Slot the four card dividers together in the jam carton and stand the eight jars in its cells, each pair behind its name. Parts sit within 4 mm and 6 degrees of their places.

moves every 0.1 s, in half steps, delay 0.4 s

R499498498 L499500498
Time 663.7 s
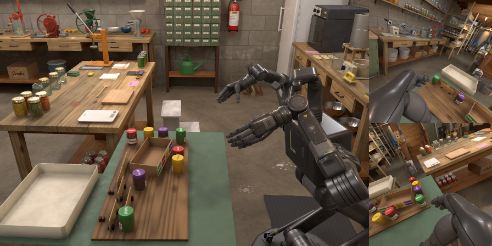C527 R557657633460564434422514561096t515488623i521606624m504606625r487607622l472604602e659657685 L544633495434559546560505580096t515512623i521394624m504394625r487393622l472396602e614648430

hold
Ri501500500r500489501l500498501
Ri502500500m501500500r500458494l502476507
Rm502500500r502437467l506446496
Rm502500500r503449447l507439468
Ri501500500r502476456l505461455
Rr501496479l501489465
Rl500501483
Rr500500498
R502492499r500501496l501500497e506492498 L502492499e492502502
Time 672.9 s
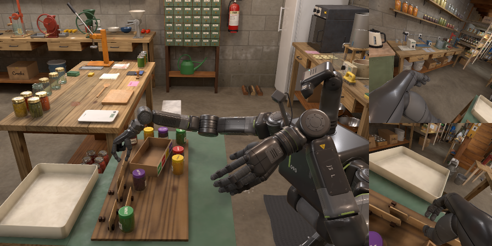C527 R426696550500596473400501503017t515531624i524563625m506563625r490540566l479539559e526666572 L518610405428559536548505588096t515512623i521394624m504394625r487393622l472396602e585640359

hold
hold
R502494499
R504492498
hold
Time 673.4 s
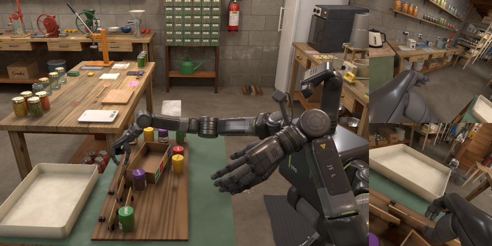C527 R426698550500597474400500503018t515530625i524563625m506563625r490540566l479539559e526666572 L519609405428559536548505588096t515512623i521394624m504394625r487393622l472396602e585640359

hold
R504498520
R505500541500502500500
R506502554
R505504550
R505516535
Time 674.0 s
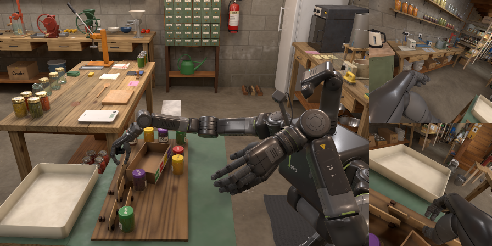C527 R426697550499597474400500503018t515530625i524563625m506563625r490540566l479539559e526666572 L519610405428559536548505588096t515512623i521394624m504394625r487393622l472396602e585640359

R504528518t500504500i500498500m500497500
R503536501t500506500i500495500m500495500
R501532493t500506500m500495500
R503520492t500505500i500495500m500495500
R503508497t500505500i500495500m500495500
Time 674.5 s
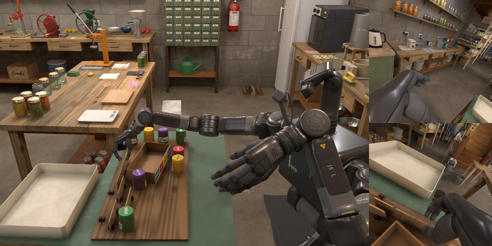C527 R426699562499597474400500504018t515530625i524563625m506563625r490540566l479539559e528666575 L519609405428559536548505588096t515512623i521394624m504394625r487393622l472396602e585640359

Rt500505500i500495500m500495500
Rt500505500i500495500m500494500
Rt500502499i499497500m500499499
Rt501508497i499498499m500497498l500500499
Rt502514495i498496498m500495497r500500497l501500497
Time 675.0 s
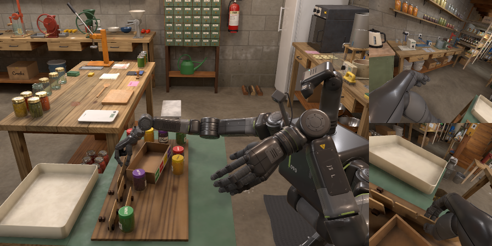C527 R426707561499597474400500504004t515538625i524557625m506556626r490540566l479539559e528669575 L519610405428559536548505588096t515512623i521394624m504394625r487393622l472396602e585640359

Rt502517494i498494497m500493496
Rt502515494r500500497
Rt501514495i499492497m499492496r500500497l501500498
R504492498l501500498
R504478498r500500497l500500498
